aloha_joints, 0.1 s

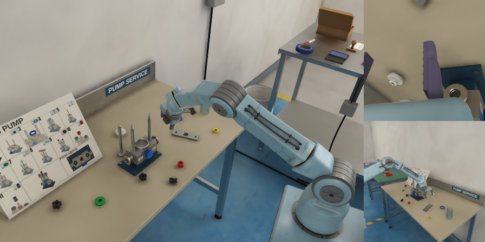R joints 1 61 -28 71 13 43 -101, 720 -215 861, 22 -23 -95, -83 46 -31, 66. Torso joints 525. Base. Camera 220 840 1752, 32 -74 -59, -90 -42 5
[0.021, 1.067, -0.491, 1.243, 0.223, 0.742, -1.763, 0.92, 0.525, 0.000, 0.000, 0.000]

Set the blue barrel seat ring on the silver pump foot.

[0.094, 1.145, -0.504, 1.102, 0.114, 0.811, -1.999, 0.92, 0.525, 0.000, 0.000, 0.000]
